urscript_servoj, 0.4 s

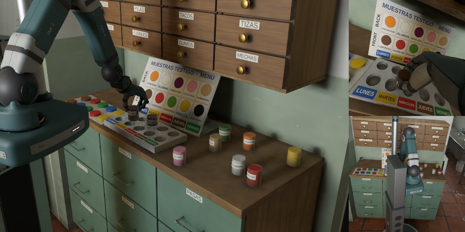R joints -85 31 127 -20 33, 75 519 958, -32 19 -93, 52 86 0, 37, tips 15 21 124, 21 74 125, 4 73 125. Torso joints 707. Base. Camera 893 -644 1500, -44 81 -38, 88 47 0
servoj([-1.4826, 0.5482, 2.2108, -0.3556, 0.5832])
rq_move(156)
set_thumb([0.015, 0.021, 0.124])
set_index([0.021, 0.074, 0.125])
set_middle([0.004, 0.073, 0.125])
set_torso([0.707])
set_base([0.000, 0.000, 0.0000])

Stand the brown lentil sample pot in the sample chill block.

servoj([-1.6348, 0.6397, 2.0983, -0.3374, 0.5887])
rq_move(196)
set_thumb([0.017, 0.046, 0.117])
set_index([0.021, 0.057, 0.121])
set_middle([0.004, 0.066, 0.123])
set_base([0.000, 0.000, 0.0004])
